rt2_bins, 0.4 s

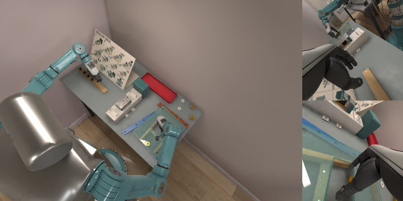R 477 -281 45, 0 -2 -100, 67 75 -1, 49, tips 15 -7 125, 16 72 128, 6 44 74. L 517 252 137, 0 0 -100, 20 98 0, 34, tips 15 -22 124, 24 -72 125, 6 -72 125. Base. Camera 111 -334 1120, 41 16 -90, 49 -87 7

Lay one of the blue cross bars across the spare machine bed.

0 123 127 126 131 128 129 102 128 133 128 127 103 138 128 128 128 128 128 128 128 128 128 162 128 128 128 128 128 128 128 128 128 128 128 128
